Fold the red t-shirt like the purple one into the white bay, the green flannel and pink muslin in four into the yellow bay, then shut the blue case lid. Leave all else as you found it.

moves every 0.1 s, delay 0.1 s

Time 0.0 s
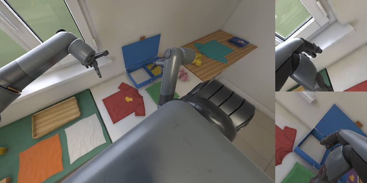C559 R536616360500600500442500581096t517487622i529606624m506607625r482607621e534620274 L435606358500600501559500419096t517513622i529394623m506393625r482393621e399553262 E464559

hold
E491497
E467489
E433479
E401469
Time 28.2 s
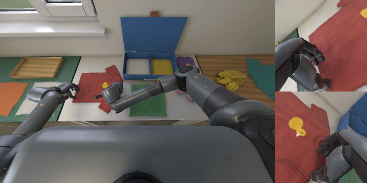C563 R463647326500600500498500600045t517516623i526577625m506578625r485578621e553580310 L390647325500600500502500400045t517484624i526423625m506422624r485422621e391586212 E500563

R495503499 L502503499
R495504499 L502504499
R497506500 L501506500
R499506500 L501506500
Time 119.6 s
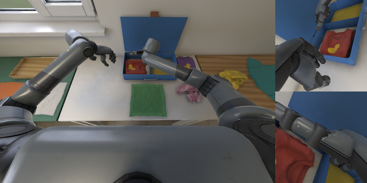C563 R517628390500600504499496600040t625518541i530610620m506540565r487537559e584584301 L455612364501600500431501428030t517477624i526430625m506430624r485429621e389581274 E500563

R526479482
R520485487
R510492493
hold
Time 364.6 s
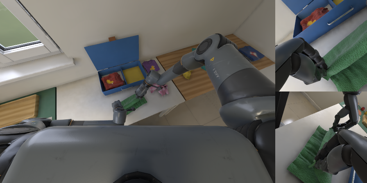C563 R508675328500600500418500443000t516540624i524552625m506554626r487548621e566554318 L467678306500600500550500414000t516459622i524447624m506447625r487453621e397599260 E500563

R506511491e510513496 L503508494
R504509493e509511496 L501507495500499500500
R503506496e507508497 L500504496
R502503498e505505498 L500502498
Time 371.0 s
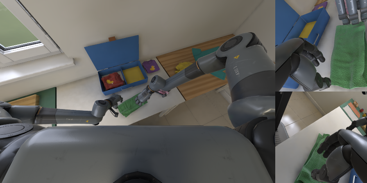C563 R510669316497600508417502445040t517519623i526575625m506575624r485575621e582551314 L464667313500600499461499408040t517481624i526425625m506425625r485425621e381572268 E500563

R492503497502500501500 L508501516499515499500
R491503497 L510502514499515499500
R491504496501501500500 L511503513500516499500
R491505497501501500500 L511503512500516499500
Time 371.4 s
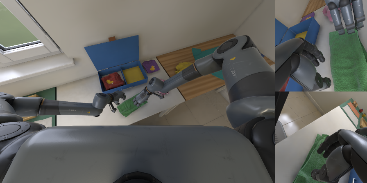C563 R506670315496599510416502445040t517519623i526575625m506575624r485575621e581553314 L468668319501600498440499420040t517481624i526425625m506425625r485425621e383569275 E500563

R491505497501500501500 L513504510499514499500
R491506497 L515505509500512499500
R490508497500501501500 L517508509501510499500
R489509497500501502500 L518511509501509499500
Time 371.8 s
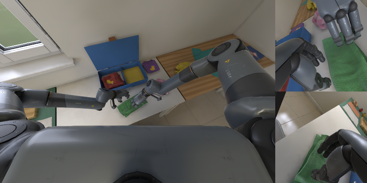C563 R502673313495599511416502446040t517519623i526575625m506575624r485575621e578556314 L474671324502600498424500434040t517481624i526425625m506425625r485425621e387569282 E500563

R488511497 L519515509501508499500
R489511498499500501500 L520516509501507498500
R491510499499500501500 L517514507501506498500
R493507499 L512510505501504499500
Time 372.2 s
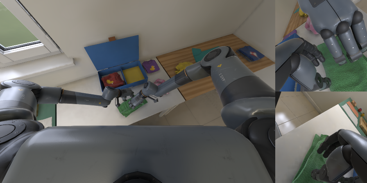C563 R497677312493599510416500446040t517519623i526575625m506575624r485575621e575562314 L483677328504600498417502444040t517481624i526425625m506425625r485425621e394575288 E500563

R496504498500500501500 L506505502
R499501500 L502501500500501500500
hold
L500500500
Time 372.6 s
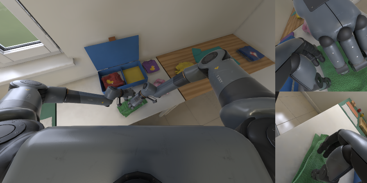C563 R496679312492599510416499446040t517519623i526575625m506575624r485576621e574565314 L485679329504600499415503447040t517481624i526425625m506425625r485425621e398577290 E500563

hold
hold
R500503499 L500503500
R501506499499500500500 L500506499
R501509500 L500509499
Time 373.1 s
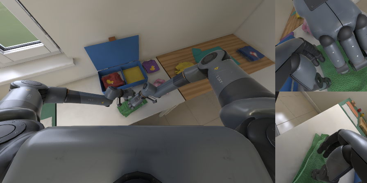C563 R496680312492599509416499446040t517519623i526575625m506575624r485576621e574565314 L485680329504600499415503447040t517481624i526425625m506425625r485425621e398578290 E500563

R500511500499500501500 L500511500
R500513499 L500513499
R500513500499500501500 L501513499
R500510500 L500510499
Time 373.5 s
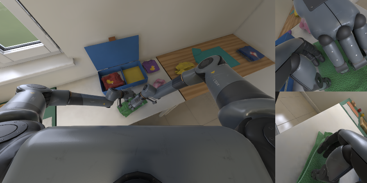C563 R496685312491599508416497446040t517519623i526575625m506575624r485576621e574570312 L485685328504600499415503447040t517481624i526425625m506425625r485425621e399582288 E500563

R500507500499500500500 L500507500
hold
L499504500
L499504500
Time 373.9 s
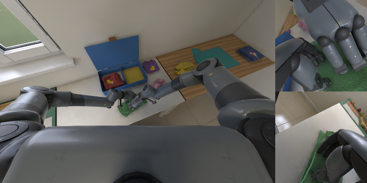C563 R496687312491599507416496447040t517518623i526575624m506575624r485576621e573573312 L486687329504600499415503447040t517482623i526425625m506425624r485425621e400584288 E500563

R501503500
Rt500504500i500498500m500498500r500496499 Lt500496500i500502500m500502500r500503500
Rt500506500i500496500m500496500r501494499 Lt500494500i500505500m500504500r500505500
Lr500505500
Ri500496500m500496500r500495500 Li500505500m500504500r500505500
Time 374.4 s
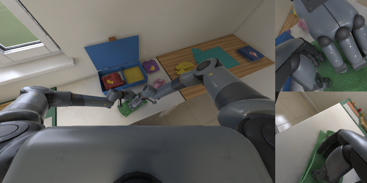C563 R496687312491599507415496447038t516519623i526574624m506574624r485572621e573573312 L486687329504600499415503447037t517481624i526427625m506427624r485427621e400584288 E500563

Rt501505500i500496500m500496500r500496500 Lt500495500i500505500m500504500r500505500
Ri500496500m500495500r500496500 Li500505500m500504501r500505500
Rt501505500i500496500m500495500r500496500 Lt500495500i500505500m500504501r500505500
Rt501505500i500495500m500495500r500496500 Lt500494500i499505500m500504500r500505500
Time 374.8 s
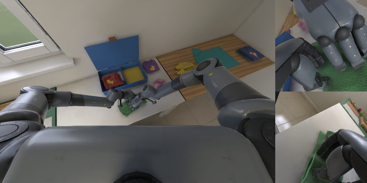C563 R496687312491599507416496447031t516522624i526570625m506569624r486567621e573573312 L486687329504600499415503447030t516478624i525432625m506431624r486433621e400584288 E500563

Rt501505500m500495500r500496500 Lt500494500i499506500m500506500r500505500
Rt501506500i500495500m500495500r500496500 Lt500493500i499506500m500506500r500506500
Rt501506500i500495500m500495500r500496500 Lt501498500i499507500m500505500r500506500
Rt501506500i500495500m500495500r500496500 Li499507499m500506499r501506500
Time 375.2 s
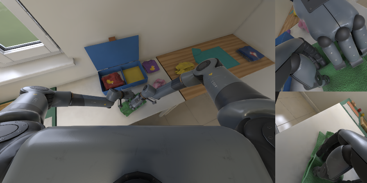C563 R496687312491599507416496447023t516525624i525565625m506564625r486562621e573573312 L486687329504600499415503447021t516475624i525437625m506436625r486440621e400584288 E500563

Rt501507500i500495500m500495500r500496500 Lt501500499i499507499m500506499r501506500
Rt501507500i499495500m500495500r500496500 Li499507499r501506500
Rt501508500i499494500m500494500r500496500 Lm500505500r501506500
Rt501503499i499494499m500494499r500495500 Li499506500m500505500r500506499
